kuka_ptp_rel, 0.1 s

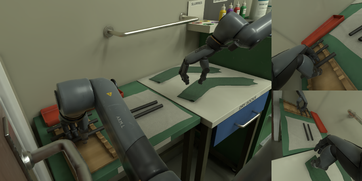R joints 50 79 -76 140 34 -50 58, 454 -112 102, 0 -2 -100, 84 55 -1, 31, tips 17 23 123, 26 71 124, 6 71 125, -15 71 121. L joints 9 30 -6 105 27 -71 8, 583 313 31, -1 0 -100, -99 14 1, 24, tips 17 -26 123, 25 -67 125, 6 -68 124, -14 -68 121. Torso joints 625. Camera 125 480 425, 66 -58 -48, -69 -72 -7

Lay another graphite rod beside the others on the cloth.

R: PTP_REL {A1 0.02, A2 -0.03, A3 0.00, A4 0.01, A5 0.00, A6 -0.05, A7 0.01}
R: GRIP(31.4)
L: GRIP(21.9)
L: SET_thumb({thumb_x -0.1, thumb_y -1.5, thumb_z 0.0})
L: SET_index({index_x 0.3, index_y 1.6, index_z 0.0})
L: SET_middle({middle_x 0.0, middle_y 2.1, middle_z 0.0})
L: SET_ring({ring_x -0.2, ring_y 3.4, ring_z 0.0})
